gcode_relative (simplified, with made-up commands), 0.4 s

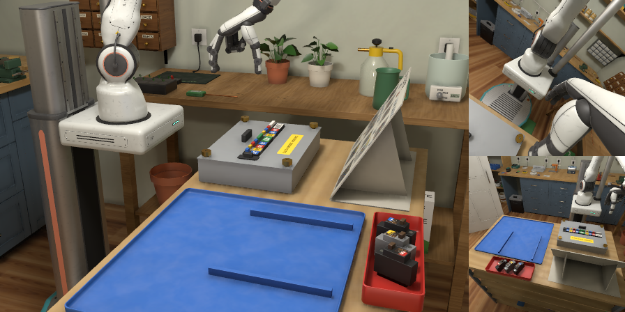R 378 168 248, 0 1 -100, -100 -3 0, 119, tips 21 -4 177, 34 137 179, 9 137 179, -14 57 94, -31 55 85. Base. Camera 950 -1406 599, -32 87 -36, 94 34 -2

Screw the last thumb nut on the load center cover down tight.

G91 G1 X-0.4 Y-0.9 Z2.5 A0.0 B0.0 C0.0 S136.1
M100 (thumb) 0.9 -6.0 -1.9
M100 (index) 0.1 8.0 -2.0
M100 (middle) 0.0 5.8 0.1
